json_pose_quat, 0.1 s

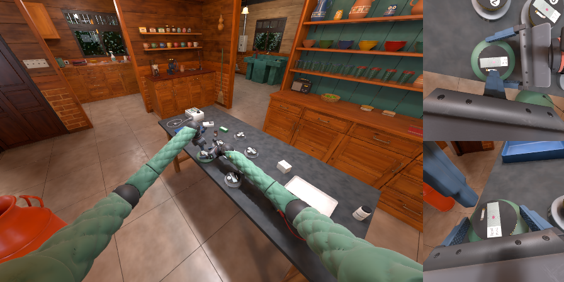R 963 -10 43, 49 69 -53, 82 -57 0, 110. L 947 12 103, 17 -23 -96, -83 -56 -1, 0. Camera 155 -7 755, 80 -5 -59, -6 -100 0
{"right": {"position": [0.963, -0.010, 0.043], "rotation": [0.223, -0.776, -0.404, -0.431], "gripper": 0.110}, "left": {"position": [0.947, 0.012, 0.103], "rotation": [0.065, 0.874, -0.463, 0.130], "gripper": 0.000}}

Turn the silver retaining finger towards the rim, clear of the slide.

{"right": {"position": [0.957, -0.017, 0.050], "rotation": [0.222, -0.775, -0.404, -0.432]}, "left": {"position": [0.943, 0.020, 0.120], "rotation": [0.065, 0.874, -0.463, 0.129], "gripper": 0.040}}
